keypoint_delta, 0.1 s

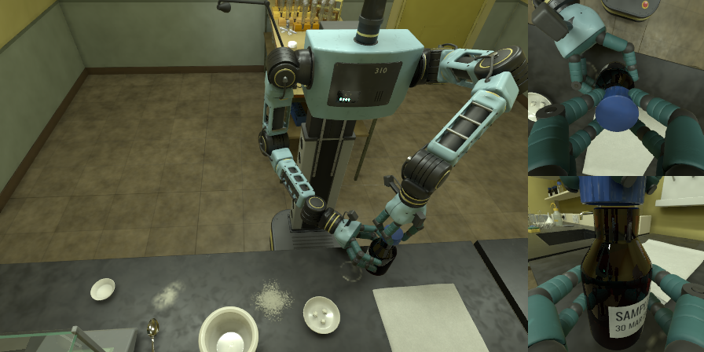R 336 769 456, 78 8 -62, -62 -1 -79, 60, tips 19 -37 130, 19 40 131, -19 39 131, -19 -38 131. L 339 666 455, 0 100 -1, 95 1 30, 23, tips 20 20 129, 19 -19 130, -19 -19 130, -19 21 130. Camera 826, 2 72 70, 100 -2 0

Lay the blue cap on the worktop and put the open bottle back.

R499503501492499488510500511t500533491i500449480m500449480r500549480 L533491501486499496513499508t499471485i500541473m500541473r500458473
